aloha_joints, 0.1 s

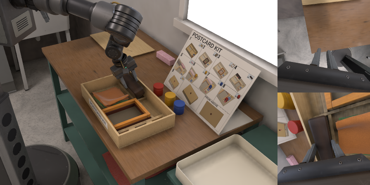R joints 101 107 -144 127 -42 -44 50, 217 -567 65, 22 -25 -94, -68 66 -33, 50. L joints 97 12 -106 104 -61 -3 118, 497 15 206, 11 -23 -97, -90 -43 0, 20. Torso joints 818. Base. Camera -880 -931 842, 78 23 -59, 28 -96 0
[1.696, 0.204, -1.844, 1.820, -1.067, -0.060, 2.051, 0.18, 1.767, 1.867, -2.510, 2.219, -0.736, -0.762, 0.870, 0.45, 0.818, 0.000, 0.000, 0.000]

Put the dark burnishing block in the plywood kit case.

[1.697, 0.202, -1.844, 1.821, -1.068, -0.061, 2.054, 0.18, 1.662, 1.800, -2.525, 2.200, -0.589, -0.766, 0.856, 0.33, 0.818, 0.000, 0.000, 0.001]
